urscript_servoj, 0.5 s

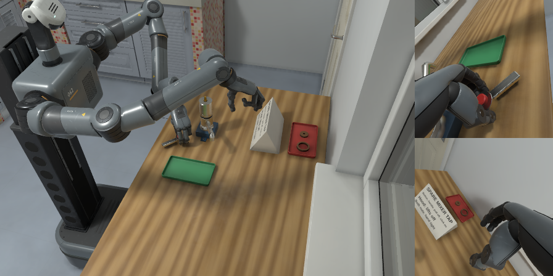R joints 92 30 -54 47 -111 73 -165, 724 15 292, 2 -3 -100, 94 34 1, 60, tips 17 8 123, 27 85 124, 6 85 125, -13 40 67. L joints 86 77 -117 133 31 -23 56, 450 97 18, 0 0 -100, -61 79 0, 35, tips 17 -18 124, 26 -71 125, 6 -69 125, -13 -40 66. Torso joints 590. Base. Camera 840 -939 1077, -18 69 -70, 98 22 -4
servoj([1.6129, 0.5217, -0.9418, 0.8283, -1.9333, 1.2674, -2.8798]) # right
rq_move(95) # right
set_thumb([0.017, 0.008, 0.123]) # right
set_index([0.027, 0.085, 0.124]) # right
set_middle([0.006, 0.085, 0.125]) # right
set_ring([-0.013, 0.040, 0.067]) # right
servoj([1.4929, 1.3481, -2.0481, 2.3253, 0.5469, -0.3943, 0.9767]) # left
rq_move(162) # left
set_thumb([0.017, -0.018, 0.124]) # left
set_index([0.026, -0.071, 0.125]) # left
set_middle([0.006, -0.069, 0.125]) # left
set_ring([-0.013, -0.040, 0.066]) # left
set_torso([0.590])
set_base([0.000, 0.000, 0.0000])

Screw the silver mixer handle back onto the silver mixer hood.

servoj([1.6095, 0.5229, -0.9429, 0.8332, -1.9346, 1.2653, -2.8770]) # right
rq_move(96) # right
set_middle([0.006, 0.085, 0.124]) # right
servoj([1.6341, 1.4330, -2.0525, 2.4420, 0.6559, -0.5107, 1.0538]) # left
rq_move(209) # left
set_thumb([0.018, -0.041, 0.119]) # left
set_index([0.025, -0.060, 0.122]) # left
set_middle([0.006, -0.060, 0.121]) # left
set_ring([-0.013, -0.040, 0.061]) # left
set_torso([0.592])
set_base([0.000, 0.000, -0.0003])
